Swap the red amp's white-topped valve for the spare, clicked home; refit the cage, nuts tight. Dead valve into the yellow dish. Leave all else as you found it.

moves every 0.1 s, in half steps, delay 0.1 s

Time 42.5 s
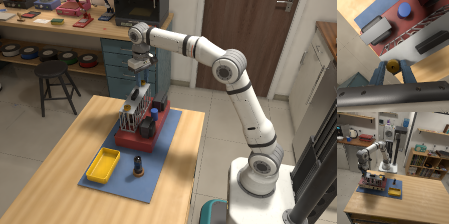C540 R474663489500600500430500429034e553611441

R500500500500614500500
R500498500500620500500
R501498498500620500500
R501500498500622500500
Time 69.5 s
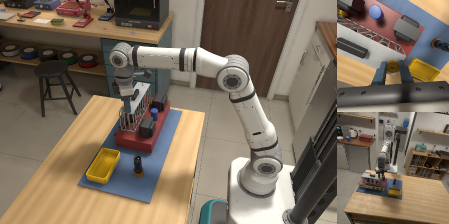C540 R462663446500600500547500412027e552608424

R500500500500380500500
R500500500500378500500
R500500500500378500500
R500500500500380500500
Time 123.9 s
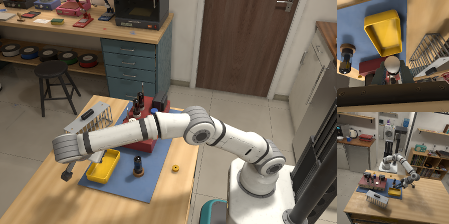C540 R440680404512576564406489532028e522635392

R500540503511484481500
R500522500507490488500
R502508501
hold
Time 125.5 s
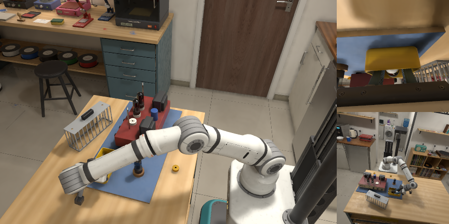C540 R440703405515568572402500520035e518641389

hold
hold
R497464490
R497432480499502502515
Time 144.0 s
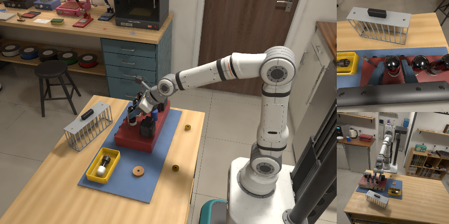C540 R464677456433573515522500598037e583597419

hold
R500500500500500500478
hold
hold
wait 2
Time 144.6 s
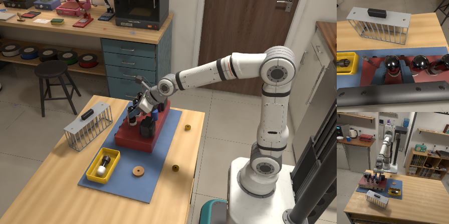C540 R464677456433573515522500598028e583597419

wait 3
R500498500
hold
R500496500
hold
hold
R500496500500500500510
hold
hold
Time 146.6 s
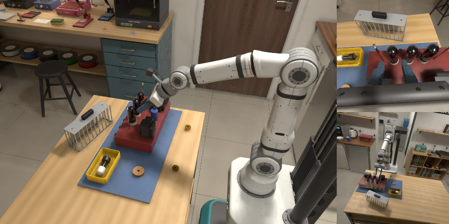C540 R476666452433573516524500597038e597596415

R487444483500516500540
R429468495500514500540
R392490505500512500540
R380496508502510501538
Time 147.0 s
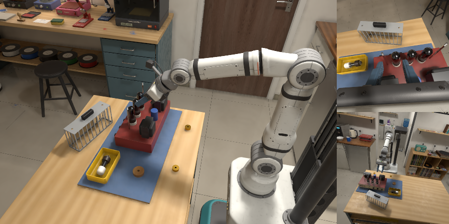C540 R471656450435572524534500594046e600596413

R382496508502510501500
R384496506500510503500
R382498508500510503500
R382498508500508503500
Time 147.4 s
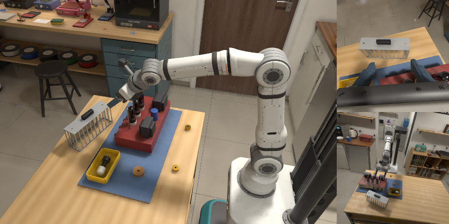C540 R448655451437572528541500591080e578598418

R390512508500510503500
R400540508500512503500
R426562505502512501500
R459572502502508501500
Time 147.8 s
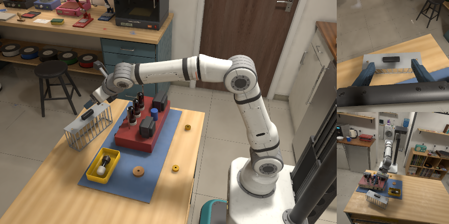C540 R425662452439571534548500587080e552607420

R486556502500506503500
R500530500
hold
hold
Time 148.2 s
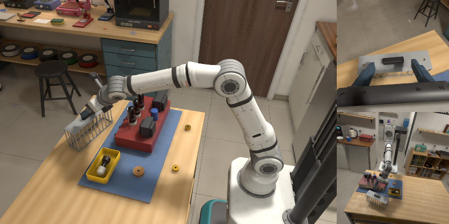C540 R423670452439571536551500586080e549609420

hold
R486522509
R473542517
R465554521
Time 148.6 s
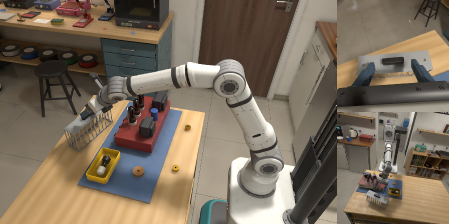C540 R422672453439571536551500586080e548610420

R473544517
R486524509
hold
hold
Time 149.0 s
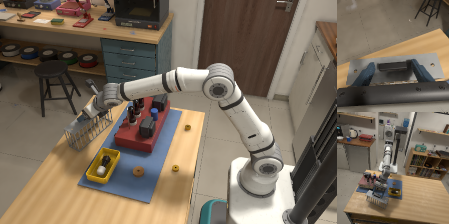C540 R417679456439571536551500586080e541614422

R502498501500500500466
hold
hold
hold
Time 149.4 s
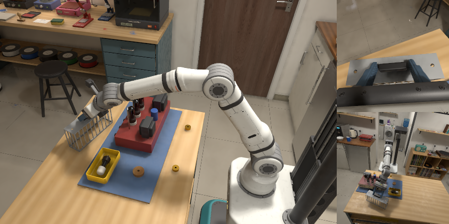C540 R417679456439571536551500586060e541614422

hold
hold
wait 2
R501462498500496500500
R501424498500494500500
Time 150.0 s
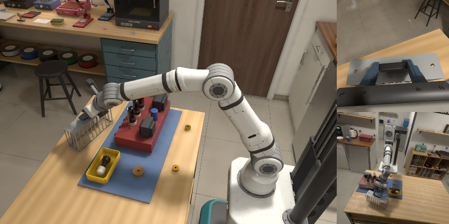C540 R417679456439571536551500586060e541614422

R506386499500492503500
R516378502502490501500
R538384508502490501500
R564396515502490501500
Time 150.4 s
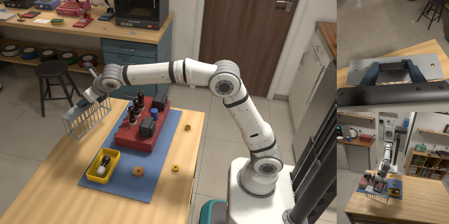C540 R419659456437571532545500589060e546611422

R585414520499490502500
R595424523500490500500
R598430525500492500500
R601432525500492500500
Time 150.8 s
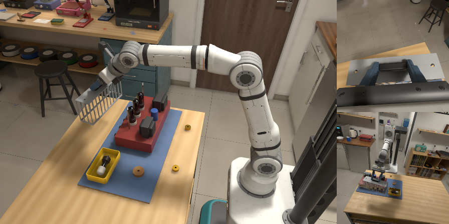C540 R435642461435571527539500592060e561603422

R601432525500492500500
R601432525500490500500
R602436523500490500500
R598452522500490500500
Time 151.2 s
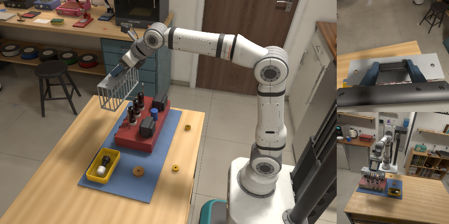C540 R458628466433571522532501595060e583597420

R567508517502492501500
R533568509500492500500
R506604502
R502598501
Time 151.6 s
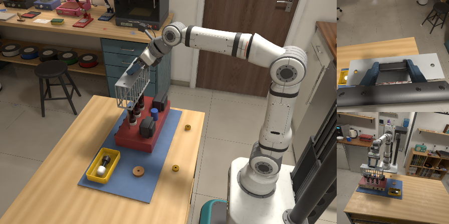C540 R466637469432571518527501596060e590596418

R504584498
R503572500
R501544498
R501516498
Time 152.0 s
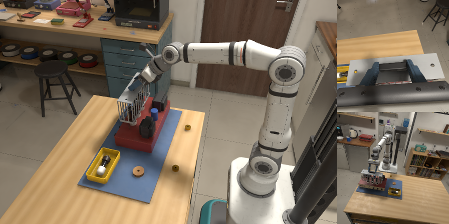C540 R466651468432571519527501596060e590596418

hold
hold
hold
R503518500
R503540500
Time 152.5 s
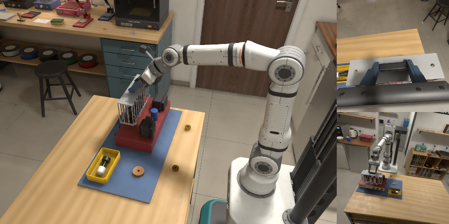C540 R466652468432571519527501596060e589596418

R500546500
R500532500
R501522498
R503518500
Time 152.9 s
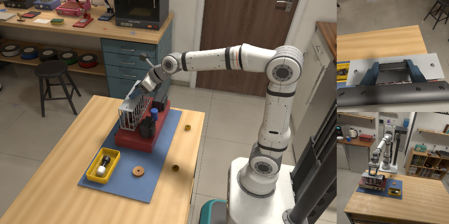C540 R466660468432571519527501596060e588596419

R501512498
hold
R501502498500500500500
hold
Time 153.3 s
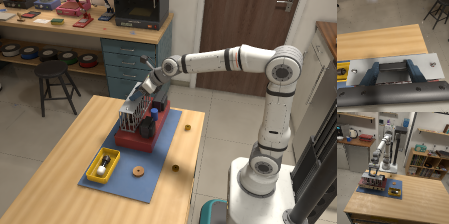C540 R467662468432571519527500596060e588596419

hold
R500504500500500500518
hold
hold
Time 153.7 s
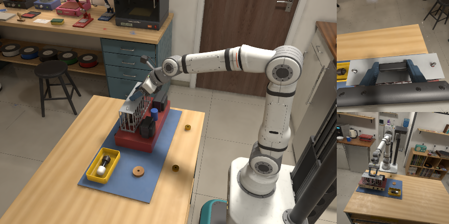C540 R467662468432570519527500596064e588596419

hold
R500498500
hold
R507482498
R522450494
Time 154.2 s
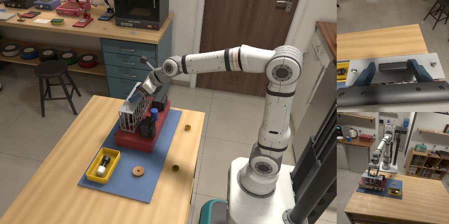C540 R467662468432570519527500596078e588596419

R544438490501494496464
R563460489502486487500
R572500493504478478500
R576530494505472474500
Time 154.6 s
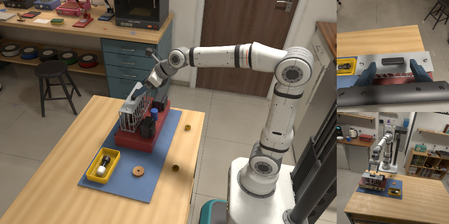C540 R474653467433573517523499597070e595596416

R579548494506468472500
R579552494506468472500
R579552494506470472500
R580552496506470472500
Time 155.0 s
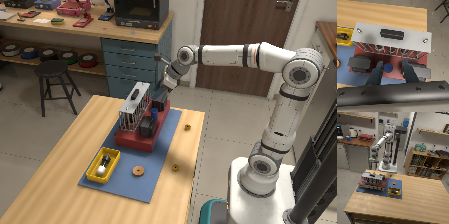C540 R490661466445583507502492600042e599596413

R580552496504468471500
R580552496504468471500
R580550496506470472500
R578552495506470472500
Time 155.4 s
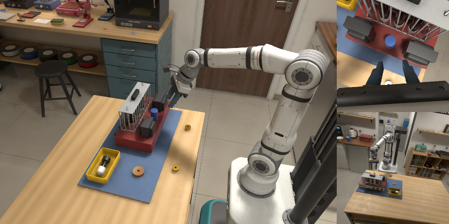C540 R505671465461592500478490597042e601596412

R574554497506470472500
R564560497504468471500
R551564498506468472500
R540570500506470472500
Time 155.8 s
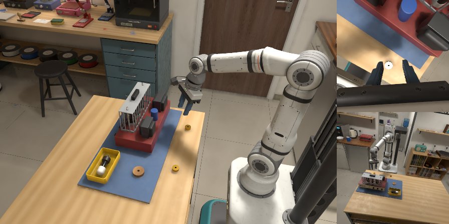C540 R520682464478598498457492590042e602596411

R527570500507472473500
R517564500505476476500
R507548500502482484500
hold
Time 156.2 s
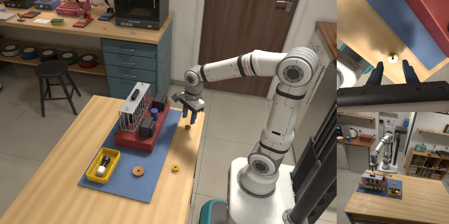C540 R526696464497600499439498579042e595596416

R500504500501498498500
hold
hold
R499520502
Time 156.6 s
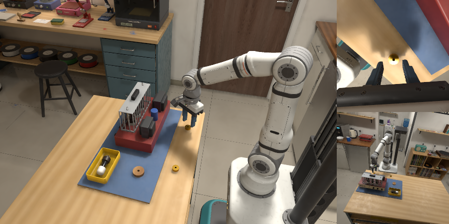C540 R527699464500600500436500577042e593596418

R498538503
R498546503
R499538502
R501522498
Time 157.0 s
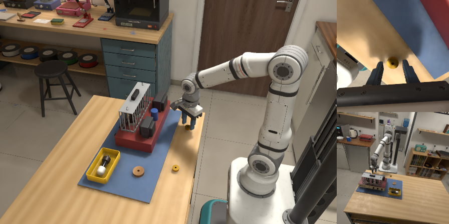C540 R526706465500600500436500577042e589596421

hold
R500500500
R500500500500500500472
hold
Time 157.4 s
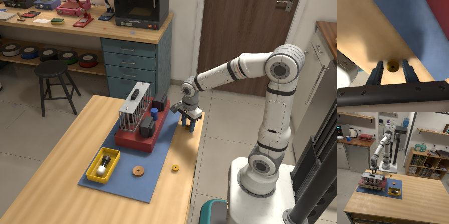C540 R526708465500600500436500577042e589596421

hold
hold
hold
hold
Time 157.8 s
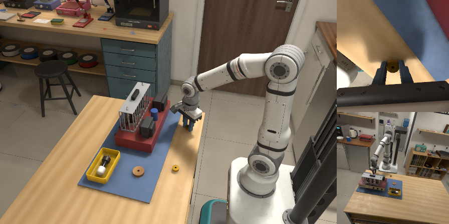C540 R526708465500600500436500577025e589596421

hold
hold
R500466500500490500500
R500430500500478500500
R500400500500468500500
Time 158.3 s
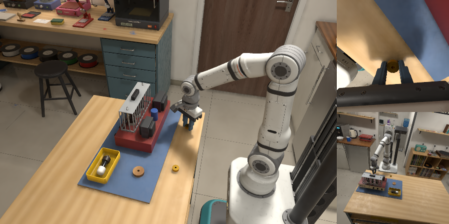C540 R526702465500600500431500572025e592596419

R496394502500464500500
R487396508500462500500
R477402511500462500500
R460416520500462497500
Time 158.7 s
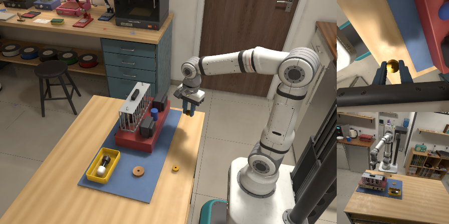C540 R524681466500600500415499552025e597596415

R445428527500462497500
R428442537500462500500
R416450543499462502500
R410456545500462500500
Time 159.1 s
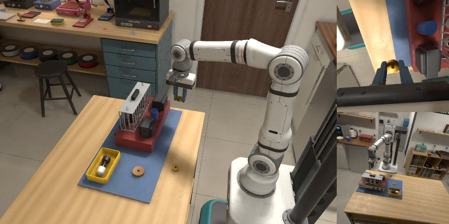C540 R513669471500600500405500531025e591596419

R406458547500462500500
R407456546502462501500
R407456546500462503500
R407458546499462502500
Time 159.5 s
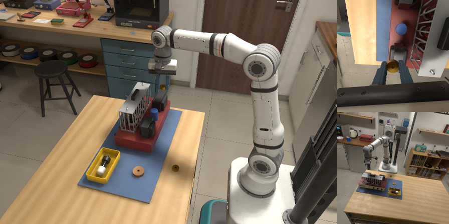C540 R492659481500600500400500502025e570601432

R410460545500462500500
R422464539500468500500
R437472531500474500500
R464482518
